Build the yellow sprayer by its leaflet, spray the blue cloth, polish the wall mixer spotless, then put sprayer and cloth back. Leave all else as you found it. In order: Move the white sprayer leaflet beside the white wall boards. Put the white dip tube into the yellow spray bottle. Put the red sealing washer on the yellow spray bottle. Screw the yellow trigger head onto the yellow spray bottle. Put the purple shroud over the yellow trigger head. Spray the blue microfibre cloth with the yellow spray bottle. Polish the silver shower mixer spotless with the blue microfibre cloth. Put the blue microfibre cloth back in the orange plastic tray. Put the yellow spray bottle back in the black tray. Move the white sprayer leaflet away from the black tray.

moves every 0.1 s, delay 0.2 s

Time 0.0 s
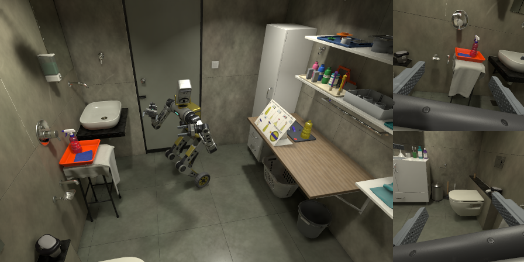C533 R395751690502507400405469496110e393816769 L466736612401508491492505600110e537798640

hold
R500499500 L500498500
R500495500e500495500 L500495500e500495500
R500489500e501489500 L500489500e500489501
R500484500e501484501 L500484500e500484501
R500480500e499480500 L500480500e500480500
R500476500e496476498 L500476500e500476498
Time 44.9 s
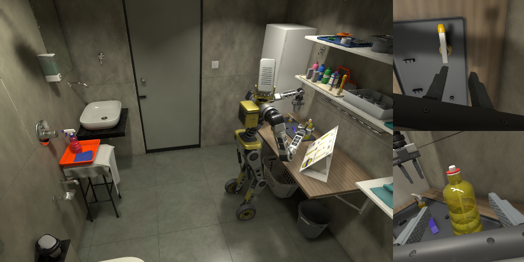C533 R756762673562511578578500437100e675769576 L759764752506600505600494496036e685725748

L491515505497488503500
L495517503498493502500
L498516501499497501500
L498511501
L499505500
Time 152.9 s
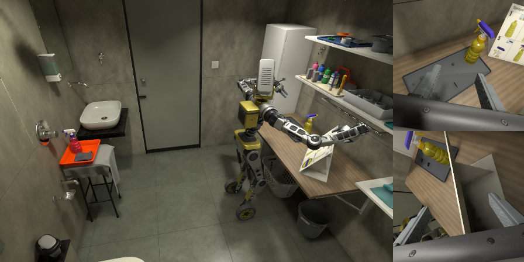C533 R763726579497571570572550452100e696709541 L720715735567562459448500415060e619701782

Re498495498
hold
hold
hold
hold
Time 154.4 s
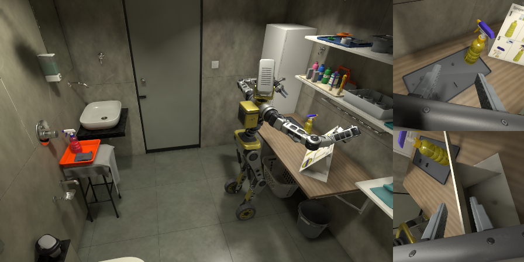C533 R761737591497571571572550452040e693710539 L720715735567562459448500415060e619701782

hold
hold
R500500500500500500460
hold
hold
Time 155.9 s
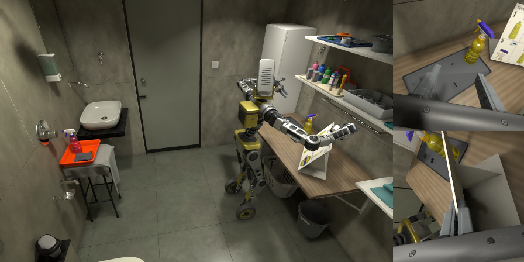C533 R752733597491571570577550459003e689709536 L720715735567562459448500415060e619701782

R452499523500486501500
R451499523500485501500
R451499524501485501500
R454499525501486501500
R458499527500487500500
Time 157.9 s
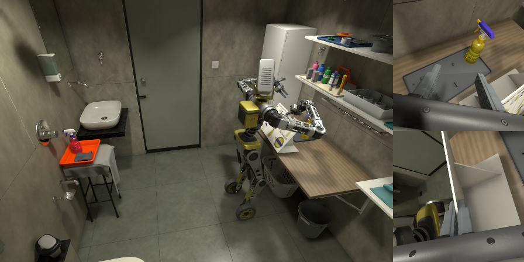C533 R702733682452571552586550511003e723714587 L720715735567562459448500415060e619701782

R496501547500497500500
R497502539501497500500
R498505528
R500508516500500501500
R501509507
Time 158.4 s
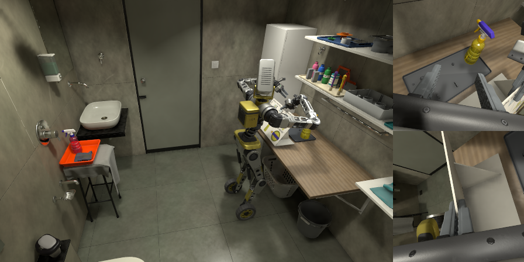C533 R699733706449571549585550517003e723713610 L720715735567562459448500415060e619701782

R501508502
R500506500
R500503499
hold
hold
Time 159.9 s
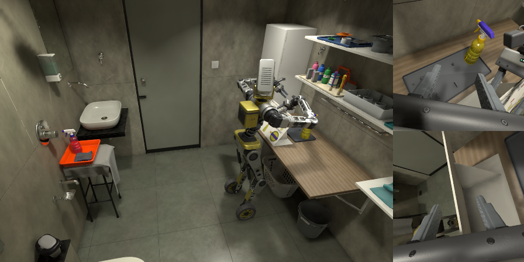C533 R700738709449571549585550516061e723715611 L720715735567562459448500415060e619701782

R516474485
R519470483
R518471483
R513478487
R508486492
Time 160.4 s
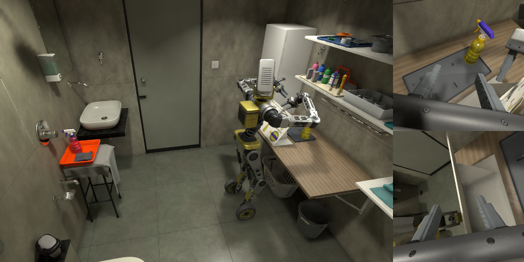C533 R707725702449571549585550516061e724708606 L720715735567562459448500415060e619701782

R504494496
hold
hold
hold
hold
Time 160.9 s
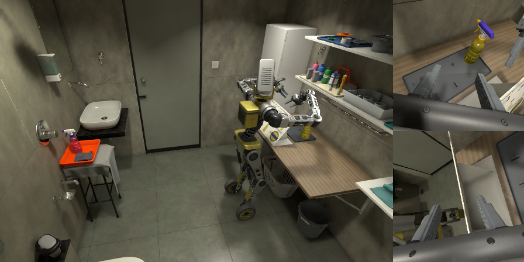C533 R710720698449571549585550516061e724706605 L720715735567562459448500415060e619701782

hold
hold
hold
hold
hold
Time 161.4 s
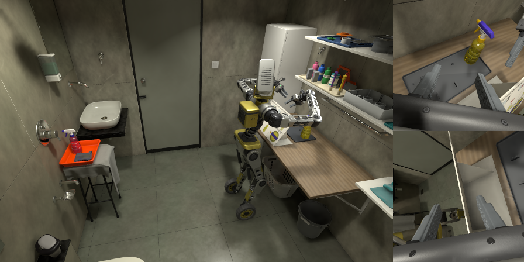C533 R710720698449571549585550516061e724706605 L720715735567562459448500415060e619701782

hold
hold
hold
hold
hold
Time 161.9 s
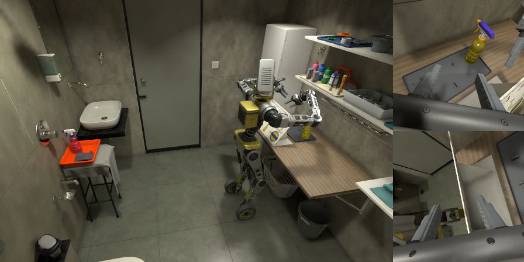C533 R710720698449571549585550516061e724706605 L720715735567562459448500415060e619701782

hold
hold
hold
hold
hold
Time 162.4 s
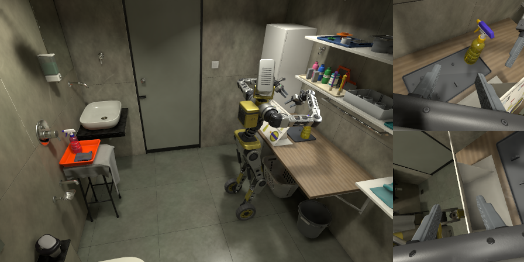C533 R710720698449571549585550516061e724706605 L720715735567562459448500415060e619701782

done
